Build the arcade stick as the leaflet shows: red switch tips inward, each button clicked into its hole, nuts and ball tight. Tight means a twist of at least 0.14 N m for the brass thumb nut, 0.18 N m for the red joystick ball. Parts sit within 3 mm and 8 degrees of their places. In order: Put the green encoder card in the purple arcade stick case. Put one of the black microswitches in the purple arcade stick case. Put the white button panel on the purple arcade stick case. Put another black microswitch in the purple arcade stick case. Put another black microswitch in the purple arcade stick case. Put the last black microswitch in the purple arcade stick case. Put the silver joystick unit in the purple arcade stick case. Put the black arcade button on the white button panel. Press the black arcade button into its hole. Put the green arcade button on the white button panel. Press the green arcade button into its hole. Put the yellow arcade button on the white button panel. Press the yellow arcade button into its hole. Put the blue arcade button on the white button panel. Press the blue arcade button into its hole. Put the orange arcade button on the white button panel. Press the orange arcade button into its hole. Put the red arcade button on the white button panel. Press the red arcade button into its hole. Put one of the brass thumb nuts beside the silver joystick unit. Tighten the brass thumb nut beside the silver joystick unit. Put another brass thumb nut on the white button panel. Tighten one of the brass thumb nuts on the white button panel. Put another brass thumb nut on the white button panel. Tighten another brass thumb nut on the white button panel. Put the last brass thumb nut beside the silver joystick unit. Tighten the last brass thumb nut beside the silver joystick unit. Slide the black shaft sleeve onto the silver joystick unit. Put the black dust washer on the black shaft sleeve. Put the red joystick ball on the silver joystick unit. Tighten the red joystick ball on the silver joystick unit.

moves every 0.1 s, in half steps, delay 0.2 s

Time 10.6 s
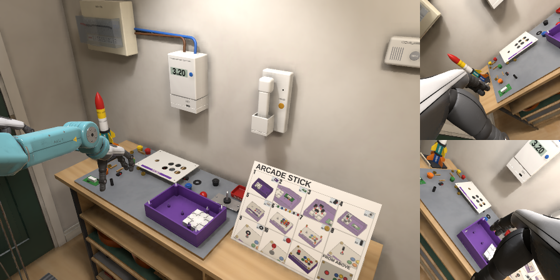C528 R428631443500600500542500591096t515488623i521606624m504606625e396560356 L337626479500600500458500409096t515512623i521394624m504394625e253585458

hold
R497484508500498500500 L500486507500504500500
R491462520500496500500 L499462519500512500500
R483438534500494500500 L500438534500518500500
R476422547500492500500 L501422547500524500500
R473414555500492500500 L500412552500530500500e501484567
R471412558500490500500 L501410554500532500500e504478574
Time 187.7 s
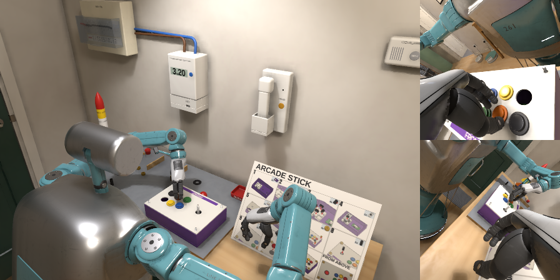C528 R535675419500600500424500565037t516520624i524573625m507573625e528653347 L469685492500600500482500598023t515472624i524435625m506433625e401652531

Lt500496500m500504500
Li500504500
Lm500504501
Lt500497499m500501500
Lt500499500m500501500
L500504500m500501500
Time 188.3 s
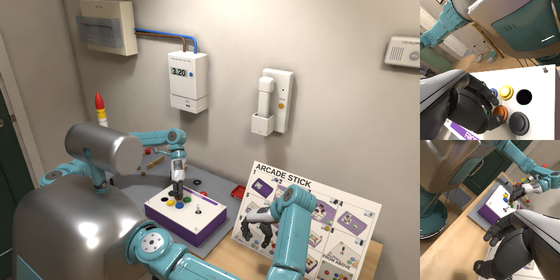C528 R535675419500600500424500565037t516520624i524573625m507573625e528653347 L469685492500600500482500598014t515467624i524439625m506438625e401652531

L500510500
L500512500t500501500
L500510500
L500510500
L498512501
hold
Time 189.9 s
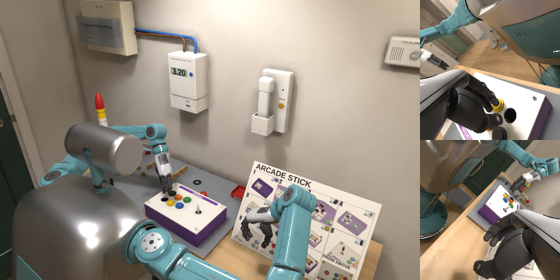C528 R535675419500600500424500565037t516520624i524573625m507573625e528653347 L451677491500600501447500585014t515468624i524439625m506439625e379646537

L450488499498470501500
L469494500500482500500
hold
L500500500
L500500500498500501500
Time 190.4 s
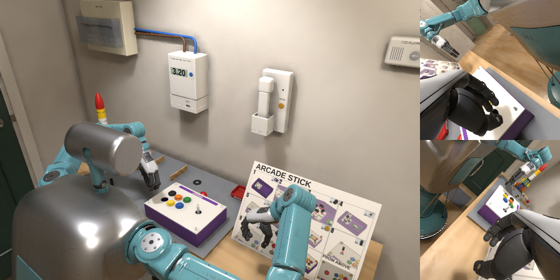C528 R535675419500600500424500565037t516520624i524573625m507573625e528653347 L443675491500600501432500573014t515468624i524438625m506439625e365644537

B500501500
B500506500
B500514500
B500523500
B499533500
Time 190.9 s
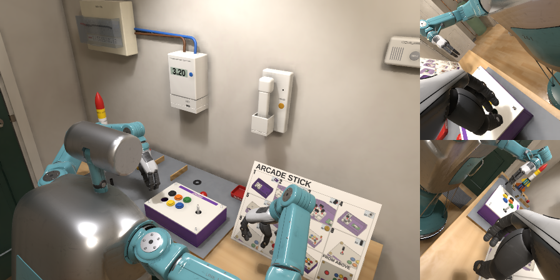C528 R533675421500600500424499565037t516520624i524573625m507573625e526653349 L441675492500600500432500573015t515468624i524438625m506439625e363644539

B499541500
B499549500
B500555500
B500559500
B499563500
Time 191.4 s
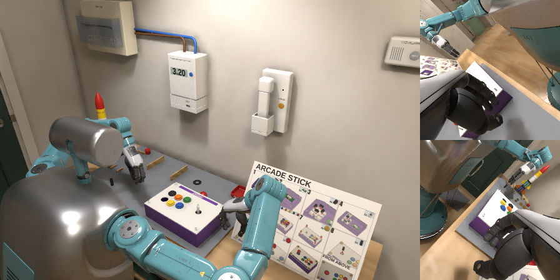C528 R511675437500600500424500565037t516520624i524573625m507573625e507653363 L418675508500600500432500573015t515468624i524438625m506439625e343644553

B499565500
B499566500
B499566500
B499564499
B499560500
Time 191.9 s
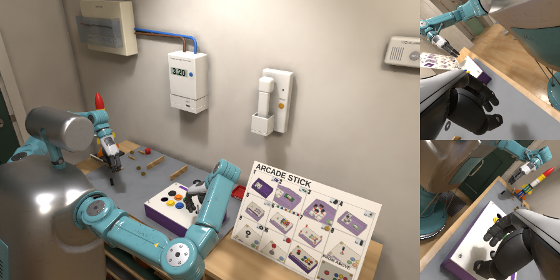C528 R484675457500600500424500565037t516520624i524573625m507573625e477653385 L392675528500600500432500573015t515468624i524438625m506439625e314644575

B499555500
B500549500
B500542500
B499534500
B499525500
